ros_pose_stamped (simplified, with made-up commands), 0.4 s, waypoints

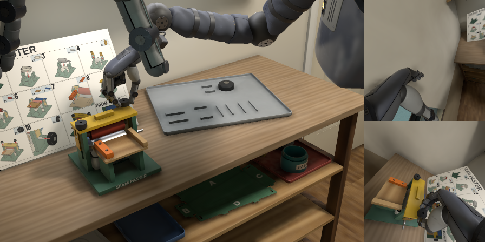R 561 -201 152, -1 0 -100, 91 40 0, 19, tips 15 29 124, 24 63 125, 6 64 125, -10 40 59, -21 40 54. L 397 463 515, 0 0 -100, -100 0 0, 96, tips 15 12 123, 21 -106 124, 4 -106 125, -13 -107 122, -28 -104 102. Base. Camera 282 738 619, 12 -87 -48, -99 -12 -4
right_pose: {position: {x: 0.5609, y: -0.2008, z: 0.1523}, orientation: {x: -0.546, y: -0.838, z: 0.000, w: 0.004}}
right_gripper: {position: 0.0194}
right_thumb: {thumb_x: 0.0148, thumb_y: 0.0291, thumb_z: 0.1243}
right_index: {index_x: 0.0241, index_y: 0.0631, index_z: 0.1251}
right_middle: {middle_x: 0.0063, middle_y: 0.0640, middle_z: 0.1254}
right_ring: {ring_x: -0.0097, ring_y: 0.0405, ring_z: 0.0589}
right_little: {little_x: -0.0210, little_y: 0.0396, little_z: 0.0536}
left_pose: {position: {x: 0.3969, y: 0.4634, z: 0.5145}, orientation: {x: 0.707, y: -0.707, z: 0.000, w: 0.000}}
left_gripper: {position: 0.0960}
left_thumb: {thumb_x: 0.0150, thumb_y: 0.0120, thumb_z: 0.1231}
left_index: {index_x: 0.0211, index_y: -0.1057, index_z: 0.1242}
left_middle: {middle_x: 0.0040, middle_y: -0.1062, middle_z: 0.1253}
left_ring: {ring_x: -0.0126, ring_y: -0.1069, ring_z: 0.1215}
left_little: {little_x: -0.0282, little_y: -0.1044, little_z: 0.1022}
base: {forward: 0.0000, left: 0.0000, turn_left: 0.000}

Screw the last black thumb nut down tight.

right_pose: {position: {x: 0.5610, y: -0.2006, z: 0.1523}, orientation: {x: -0.840, y: -0.542, z: 0.001, w: 0.001}}
right_gripper: {position: 0.0044}
right_thumb: {thumb_x: 0.0172, thumb_y: 0.0455, thumb_z: 0.1195}
right_index: {index_x: 0.0229, index_y: 0.0560, index_z: 0.1227}
right_middle: {middle_x: 0.0060, middle_y: 0.0549, middle_z: 0.1219}
right_ring: {ring_x: -0.0098, ring_y: 0.0420, ring_z: 0.0561}
right_little: {little_x: -0.0212, little_y: 0.0408, little_z: 0.0520}
left_pose: {position: {x: 0.3971, y: 0.4638, z: 0.5145}, orientation: {x: 0.707, y: -0.707, z: 0.000, w: 0.000}}
base: {forward: -0.0003, left: -0.0001, turn_left: 0.000}
